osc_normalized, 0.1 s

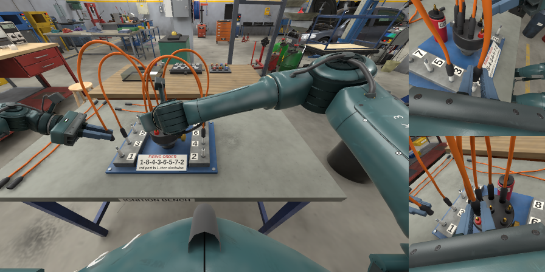R 499 169 193, 71 50 -50, 58 -82 0, 15. L 459 332 150, 22 -84 -50, -96 -26 1, 15. Base. Head 0 43. Camera 112 0 466, 73 0 -68, 0 -100 0

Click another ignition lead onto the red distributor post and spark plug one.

[-0.013, 0.012, -0.013, 0.014, -0.013, 0.000, 1.00, -0.012, -0.012, -0.019, 0.000, 0.000, 0.000, 1.00, 0.000, 0.000, 0.000, 0.000, 0.000]
